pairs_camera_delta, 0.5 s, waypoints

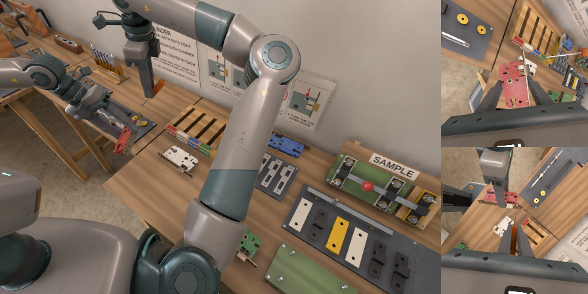R -215 -170 673, -9 62 78, 5 -78 63, 15. L -315 -49 738, 51 55 66, 86 -28 -43, 69. Base. Camera 1537, -1 -63 -78

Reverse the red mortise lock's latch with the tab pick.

R: position x=+111 y=-65 z=+6 rotation rx=-0.1 ry=+0.2 rz=-0.1 grip=-14 | L: position x=+7 y=+100 z=+21 rotation rx=+4.2 ry=-11.0 rz=+21.3 grip=-10 | base forward=+0 left=+0 turn_left=+0.0
